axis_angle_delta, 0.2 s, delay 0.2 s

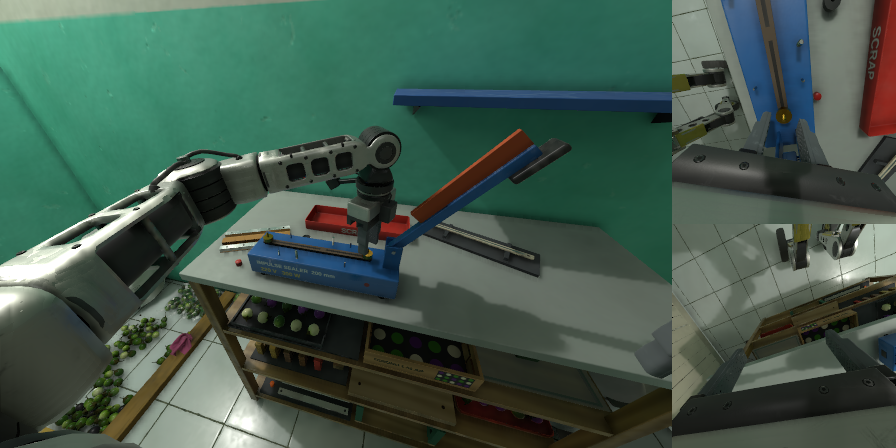R 319 -250 220, 0 0 -100, 0 100 0, 110. L 508 114 115, 0 0 -100, 97 -25 0, 36. Base. Camera 122 34 428, 77 32 -56, 38 -93 0

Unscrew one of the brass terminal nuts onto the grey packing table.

right position: 0.0 0.0 0.0
left position: 0.0 0.1 -0.9; rotation: -0.04 -0.01 1.00 0.5
